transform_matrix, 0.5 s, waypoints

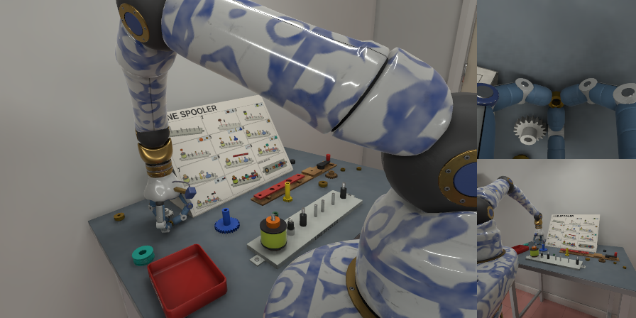R 567 -144 803, 1 0 -100, 59 81 0, 11, tips 0 -14 131, 12 7 131, -11 6 131. Base. Camera 131 288 1185, 43 -83 -35, -90 -43 -8
matrix: -0.809 0.588 0.011 0.567 0.588 0.809 -0.003 -0.144 -0.011 0.004 -1.000 0.803; gripper: 0.011; thumb: 0.000 -0.014 0.131; index: 0.012 0.007 0.131; middle: -0.011 0.006 0.131
base: 0.000 0.000 0.000

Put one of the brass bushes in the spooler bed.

matrix: -0.759 0.651 0.009 0.498 0.651 0.759 0.000 -0.175 -0.007 0.006 -1.000 0.852; gripper: 0.000; thumb: 0.000 -0.012 0.130; index: 0.009 0.004 0.129; middle: -0.008 0.005 0.130
